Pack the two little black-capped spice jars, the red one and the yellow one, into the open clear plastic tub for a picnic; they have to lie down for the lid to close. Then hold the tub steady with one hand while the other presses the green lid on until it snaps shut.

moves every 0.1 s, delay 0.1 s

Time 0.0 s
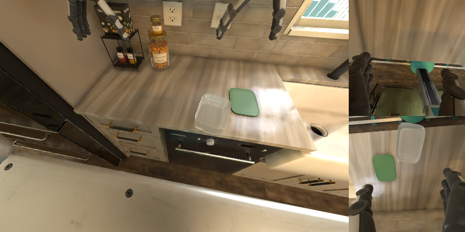C555 R550534348500600500402500517126t500425645i523574647m500574647r477574647e603491286 L439541362500600500599500483126t500576645i523426647m500426647r477426647e380499305

hold
B500495500
B500482500
B500466500
B499454499
B499449499
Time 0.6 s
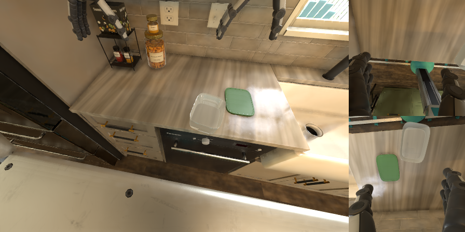C555 R550534348501600500402501517126t500425645i523574647m500574647r477574647e603491286 L439542362501600500598499483126t500576645i523426647m500426647r477426647e380499305

B500451499
B500461499
B500476500
hold
hold
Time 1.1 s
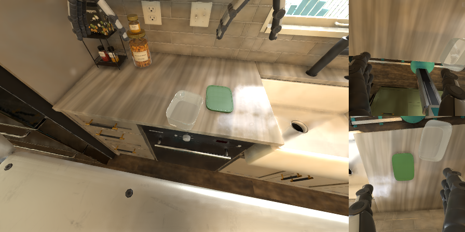C555 R550535348499600500402499517126t500425645i523574647m500574647r477574647e602491286 L438541362499600500599501483126t500576645i523426647m500426647r477426647e378499305

hold
hold
hold
hold
hold
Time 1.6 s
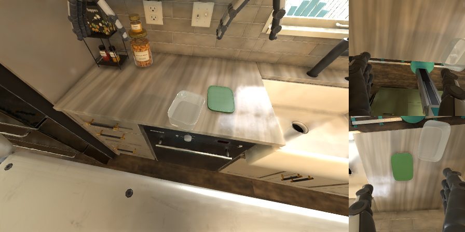C555 R550534348500600500402500517126t500425645i523574647m500574647r477574647e603491286 L438541362500600500599500483126t500576645i523426647m500426647r477426647e380499305

hold
hold
R500502500 L500502500
R501506500e500506500 L501505500e500506500
R501511500e500512500 L501510500e500511500
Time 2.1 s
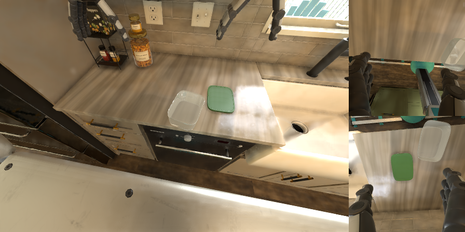C555 R550535348500600500402500517126t500425645i523574647m500574647r477574647e604491286 L439541362500600500599500483126t500576645i523426647m500426647r477426647e380499305

R500515500e500517500 L500516500e501516500
R500520501e500519500 L499520500e500520500
R500524501e501521500 L500524500e499522501
R500525500e501521500 L500525501e499522501
R500522500e501521500 L500522500e500521500
